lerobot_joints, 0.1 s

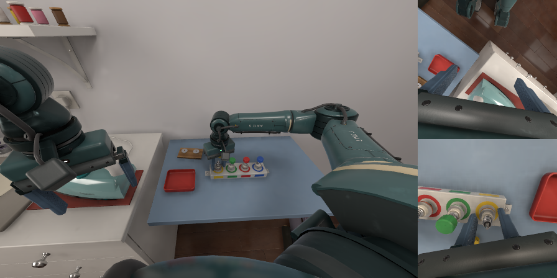R joints 82 58 -93 107 -97 83 -124, 437 -265 53, 0 0 -100, 11 99 0, 40. L joints 104 30 -80 117 -71 99 -91, 343 75 247, 0 0 -100, 0 100 0, 110. Torso joints 354. Base. Camera 106 -41 495, 70 -38 -61, -48 -88 0
{"right_j1.pos": 82.3, "right_j2.pos": 57.5, "right_j3.pos": -92.7, "right_j4.pos": 107.1, "right_j5.pos": -96.9, "right_j6.pos": 82.6, "right_j7.pos": -123.8, "right_grip.pos": 36, "left_j1.pos": 104.0, "left_j2.pos": 30.4, "left_j3.pos": -80.0, "left_j4.pos": 116.6, "left_j5.pos": -71.3, "left_j6.pos": 99.5, "left_j7.pos": -91.2, "left_grip.pos": 100, "t1.pos": 353.7, "forward.pos": 0.0, "left.pos": 0.0, "turn_left.pos": 0.0}

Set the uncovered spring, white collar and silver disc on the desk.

{"right_j1.pos": 82.3, "right_j2.pos": 57.5, "right_j3.pos": -92.7, "right_j4.pos": 107.1, "right_j5.pos": -96.9, "right_j6.pos": 82.6, "right_j7.pos": -123.8, "right_grip.pos": 19, "left_j1.pos": 104.0, "left_j2.pos": 30.4, "left_j3.pos": -80.0, "left_j4.pos": 116.6, "left_j5.pos": -71.3, "left_j6.pos": 99.5, "left_j7.pos": -91.2, "left_grip.pos": 100, "t1.pos": 353.7, "forward.pos": -0.2, "left.pos": 0.2, "turn_left.pos": 0.0}
